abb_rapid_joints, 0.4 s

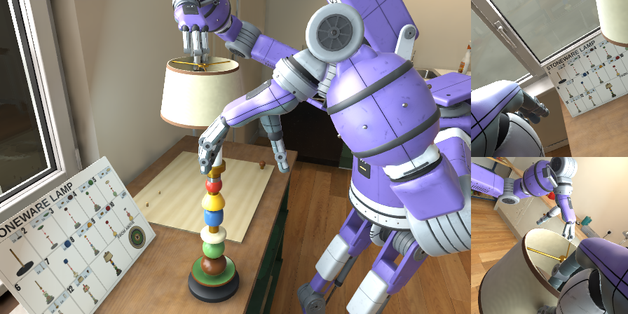R joints 131 43 -77 75 133 -86 -39, 476 -122 565, 1 17 -99, 9 98 17, 0, tips 16 39 124, 23 54 125, 6 53 125, -10 37 60. L joints 94 47 -31 102 75 -105 17, 493 230 481, 0 0 -100, -91 42 0, 96, tips 15 12 123, 21 -106 124, 4 -106 125, -13 -107 122. Torso joints 492. Base. Camera 675 669 722, -31 -84 -44, -94 34 3
T_ROB_R: MoveAbsJ [130.5,42.6,-77.4,74.6,133.4,-86.4,-39.4], vmax, fine, tool0;
T_ROB_R: g_MoveTo 0.0;
T_ROB_R: Set_thumb [15.6,39.3,123.8];
T_ROB_R: Set_index [23.2,53.6,125.0];
T_ROB_R: Set_middle [5.7,53.4,125.2];
T_ROB_R: Set_ring [-9.8,36.7,60.3];
T_ROB_L: MoveAbsJ [94.3,47.1,-30.8,102.2,74.7,-105.0,16.7], vmax, fine, tool0;
T_ROB_L: g_MoveTo 96.0;
T_ROB_L: Set_thumb [15.1,12.0,123.1];
T_ROB_L: Set_index [21.1,-105.7,124.2];
T_ROB_L: Set_middle [4.0,-106.2,125.3];
T_ROB_L: Set_ring [-12.5,-106.9,121.5];
Set_torso [491.9];
Set_base [0.0,0.0,0.0];

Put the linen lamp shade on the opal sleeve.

T_ROB_R: MoveAbsJ [124.7,40.8,-80.5,80.2,130.4,-75.7,-39.9], vmax, fine, tool0;
T_ROB_R: Set_thumb [17.4,55.6,117.0];
T_ROB_R: Set_index [21.5,45.0,121.6];
T_ROB_R: Set_middle [5.4,44.6,120.4];
T_ROB_R: Set_ring [-9.8,36.7,60.4];
T_ROB_L: MoveAbsJ [94.4,47.1,-30.7,102.2,74.8,-105.1,16.7], vmax, fine, tool0;
